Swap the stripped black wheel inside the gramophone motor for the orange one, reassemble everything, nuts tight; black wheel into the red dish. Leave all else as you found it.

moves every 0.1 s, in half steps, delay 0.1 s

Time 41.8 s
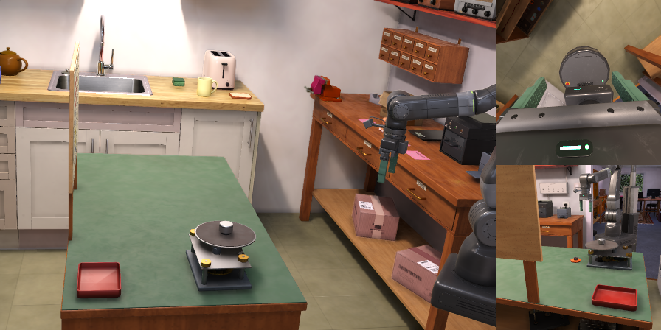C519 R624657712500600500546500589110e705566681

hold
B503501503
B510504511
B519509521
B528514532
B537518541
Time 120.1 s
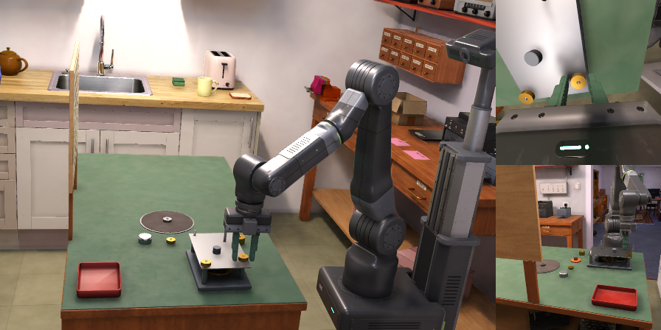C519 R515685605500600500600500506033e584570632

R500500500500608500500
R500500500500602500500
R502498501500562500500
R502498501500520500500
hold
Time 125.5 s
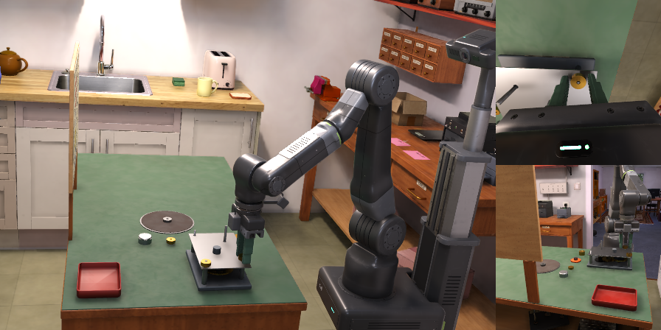C519 R515684605500600500537500407033e584570632

R502500501500502500500
R502498501500538500500
R502494501500582500500
R500494500500604500500
R500498500500608500500
R502500501500608500500
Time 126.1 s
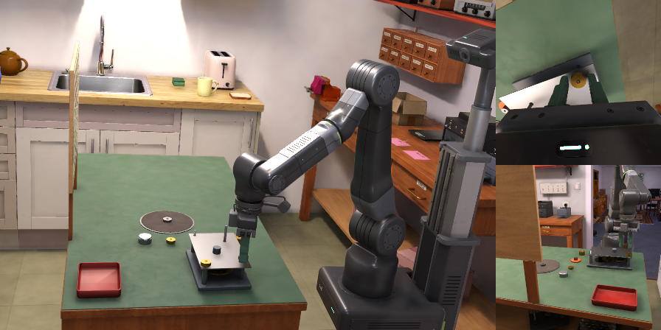C519 R515684605500600500486500401033e584570632

R502500501502608501500
R502500501502608501500
R502500501500608500500
R502498501500608500500
R502498501500608500500
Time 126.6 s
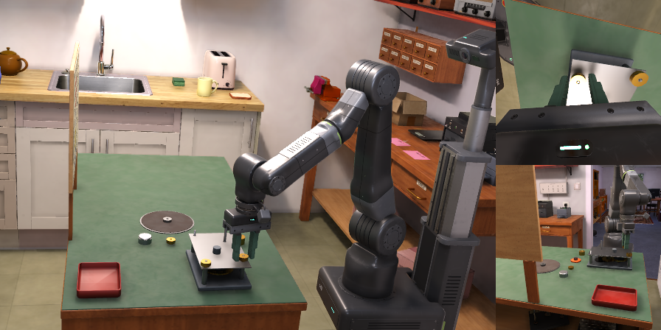C519 R515684605500600501408500462033e584570632

R502500501500608500500
R502500501500608500500
R500500500500608500500
R500500500500608500500
R502500501500608500500
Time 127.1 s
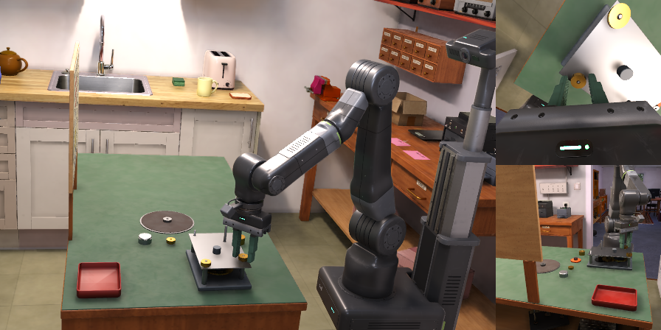C519 R515684605501600500420500560033e584570632

R502500501500608500500
R502498501499608502500
R502500501499608502500
R502500501500608500500
R500500500500608500500
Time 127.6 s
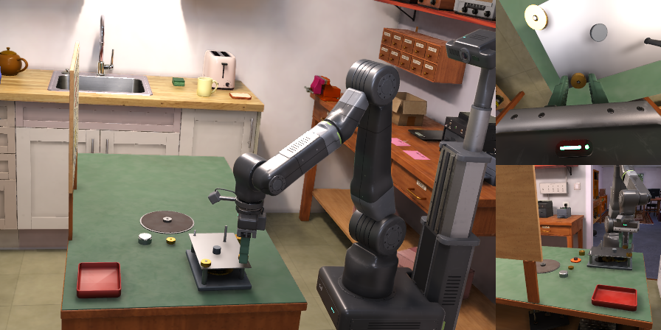C519 R515684605500600500512500599033e584570633

R500498500500608500500
R502500501500608500500
R502500501500608500500
R502500501500608500500
R502500501500608500500
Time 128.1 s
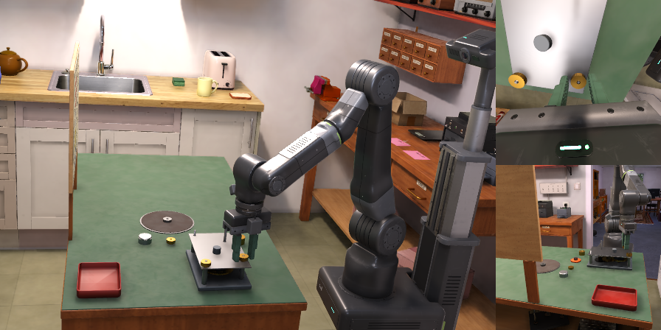C519 R515684605500600500591500540033e584570632

R502500501499608502500
R502500501499608502500
R502498501500606500500
R500498500500572500500
R500500500500528500500
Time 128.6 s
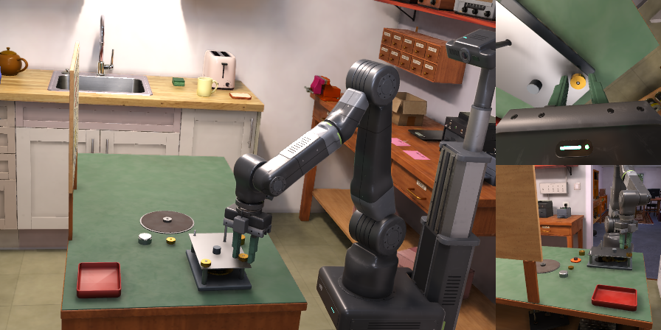C519 R515685605500600500582500442033e584570632

hold
R500498503500500500477
hold
hold
hold
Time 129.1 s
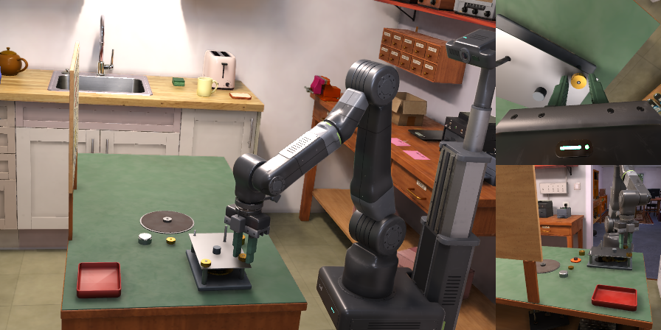C519 R515685605500600500574500432033e584570632

hold
hold
R500500500500496500500
R500500500500462500500
R500500500500418500500
R502498501500396500500
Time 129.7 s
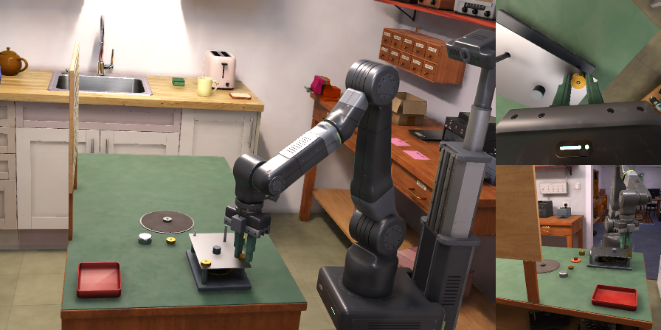C519 R515685605500600500581500442024e584570632

R502498501500392500500
R502498501500392500500
R500498500500392500500
R500498500500392500500
R502498501500392500500
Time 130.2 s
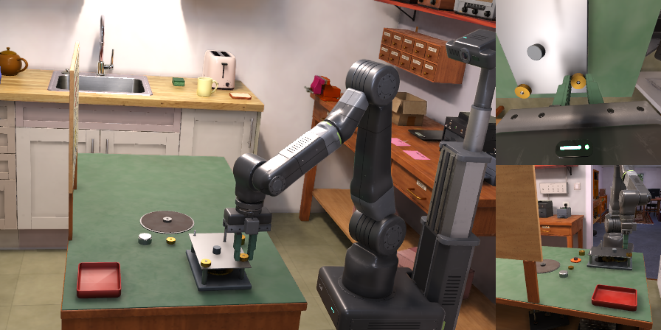C519 R515684605500600500592500539024e584570632

R502498501500392500500
R502498501500392500500
R502498501500392500500
R502498501500392500500
R502498501500392500500
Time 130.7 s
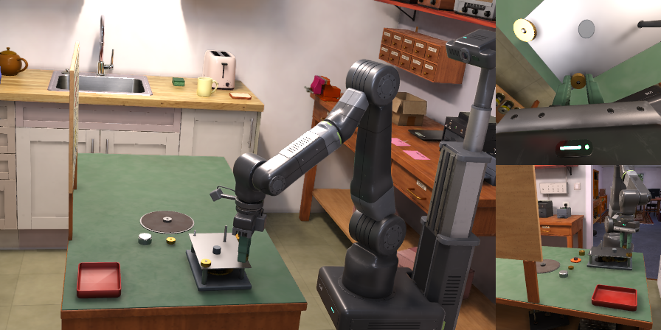C519 R515684605500600500513500599024e584570633

R502498501500392500500
R502498501500392500500
R502498501500392500500
R500498500500392500500
R500498500500392500500
